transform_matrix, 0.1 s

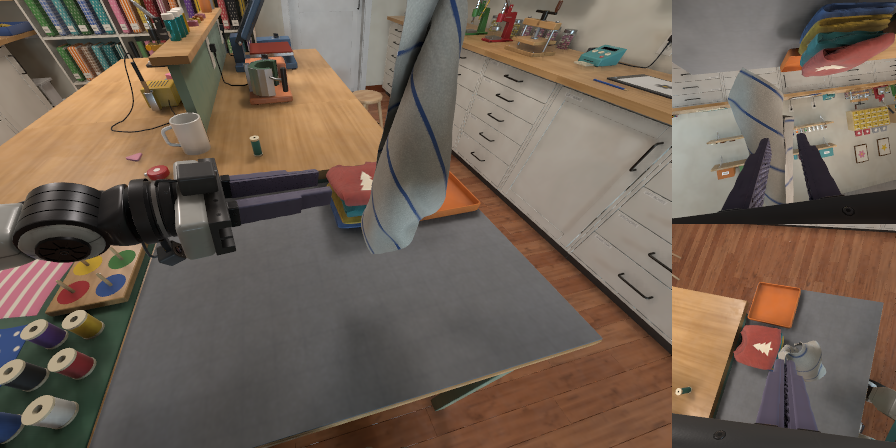R 447 -79 1262, 34 -23 -91, -90 -35 -25, 2. L 431 28 1044, 42 -89 -16, 90 43 0, 35. Base. Head 0 46. Camera 151 0 1257, 70 0 -72, 0 -100 0
right matrix: 0.265 -0.901 0.343 0.447 -0.907 -0.353 -0.228 -0.079 0.326 -0.251 -0.911 1.262; gripper: 0.002
left matrix: -0.068 0.903 0.425 0.431 0.141 0.430 -0.892 0.028 -0.988 -0.001 -0.157 1.044; gripper: 0.035
base: 0.000 0.000 0.000
head: -0.001 0.798

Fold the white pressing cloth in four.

right matrix: 0.228 -0.915 0.334 0.448 -0.918 -0.316 -0.241 -0.080 0.326 -0.251 -0.911 1.261; gripper: 0.000
left matrix: -0.070 0.890 0.450 0.429 0.130 0.455 -0.881 0.029 -0.989 -0.003 -0.148 1.043
head: -0.001 0.800
